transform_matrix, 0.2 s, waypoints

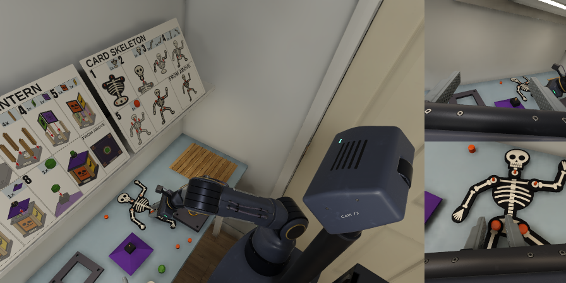R 540 -35 22, 59 34 -73, 51 -86 0, 30. L 361 307 246, 92 -39 -7, -38 -92 6, 110. Base. Camera 68 346 1053, 36 -61 -70, -81 -58 10
right matrix: 0.631 0.508 0.586 0.540 0.376 -0.861 0.342 -0.035 0.678 0.004 -0.735 0.022; gripper: 0.030
left matrix: 0.089 -0.384 0.919 0.361 0.031 -0.921 -0.387 0.307 0.996 0.063 -0.071 0.246; gripper: 0.110
base: 0.000 0.000 0.000

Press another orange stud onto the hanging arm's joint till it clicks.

right matrix: 0.631 0.508 0.587 0.541 0.376 -0.861 0.342 -0.034 0.679 0.005 -0.734 0.026
left matrix: 0.088 -0.384 0.919 0.361 0.030 -0.921 -0.387 0.307 0.996 0.061 -0.070 0.246
